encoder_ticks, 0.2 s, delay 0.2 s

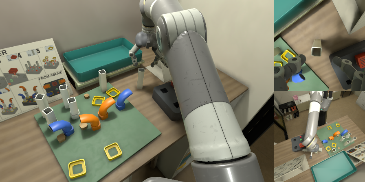R joints -25 58 -15 49 -13 89 67, 753 236 178, -1 -1 -100, 17 -98 1, 68, tips 0 -47 176, 30 122 160, 0 45 178, -30 122 160. Torso joints 844. Camera -29 191 706, 73 6 -69, 16 -98 8
1761,2705,1876,2608,1897,3062,2812,68,0,-47,176,30,122,160,0,45,178,-30,122,160,844

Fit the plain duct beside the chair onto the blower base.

1757,2714,1880,2612,1912,3036,2833,69,0,-47,176,30,126,156,0,45,178,-30,126,155,844
